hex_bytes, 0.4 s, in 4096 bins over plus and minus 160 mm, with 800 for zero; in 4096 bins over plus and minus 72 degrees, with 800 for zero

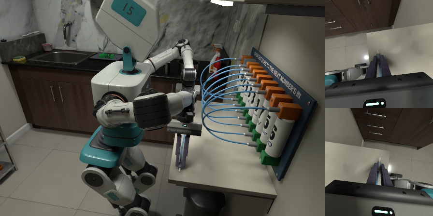R 94 567 587, -6 90 -42, -99 0 15, 13. L 166 566 1067, 7 90 42, 99 -1 -15, 13. Base. Camera 582, 2 48 88, 100 -4 0

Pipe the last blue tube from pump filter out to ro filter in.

89A80A5FC86580378BFF78FB7D14B96E37ED8ACFFA800800800
